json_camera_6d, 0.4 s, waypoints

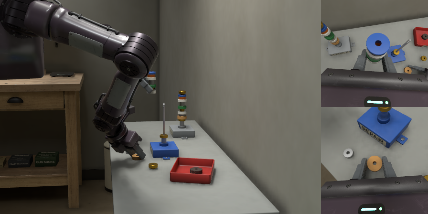R -80 161 1611, 43 60 68, 79 12 -61, 35. L -37 -69 1758, 69 72 1, -17 18 -97, 34. Base. Camera 467, 0 -98 -18
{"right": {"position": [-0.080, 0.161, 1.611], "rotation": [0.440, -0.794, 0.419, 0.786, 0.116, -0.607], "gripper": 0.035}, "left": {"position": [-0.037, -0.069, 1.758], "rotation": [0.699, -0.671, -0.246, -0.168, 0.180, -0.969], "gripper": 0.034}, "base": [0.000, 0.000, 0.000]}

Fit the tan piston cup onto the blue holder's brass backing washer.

{"right": {"position": [-0.071, 0.021, 1.593], "rotation": [0.441, -0.793, 0.420, 0.786, 0.116, -0.607], "gripper": 0.031}, "left": {"position": [-0.037, -0.070, 1.758], "rotation": [0.699, -0.672, -0.246, -0.168, 0.180, -0.969], "gripper": 0.000}, "base": [0.000, 0.000, 0.000]}
